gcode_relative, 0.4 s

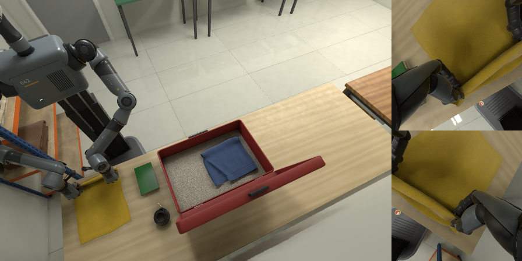R 388 -213 36, -58 9 -81, 80 -12 -59, 2, tips 17 37 123, 24 55 124, 6 56 124, -13 51 121. L 419 -22 33, -58 9 -81, -80 13 58, 3, tips 17 -30 125, 24 -49 124, 6 -50 125, -13 -47 121. Base. Camera 1069 229 1172, -46 26 -85, 54 84 -4

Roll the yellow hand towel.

T1 G91 G1 X7.7 Y-1.2 Z-1.8 A-0.7 B-5.6 C-0.4 S10.3
T1 M100 (thumb) -3.9 -32.3 12.8
T1 M100 (index) 2.1 21.6 6.9
T1 M100 (middle) 0.0 13.8 3.6
T1 M100 (ring) -1.2 10.6 -0.1
T2 G91 G1 X8.5 Y-1.2 Z-1.3 A-0.9 B-5.5 C-0.1 S3.1
T2 M100 (thumb) -4.3 29.5 13.0
T2 M100 (index) 2.4 -27.9 8.5
T2 M100 (middle) 0.0 -18.2 4.3
T2 M100 (ring) -1.6 -9.9 -0.1
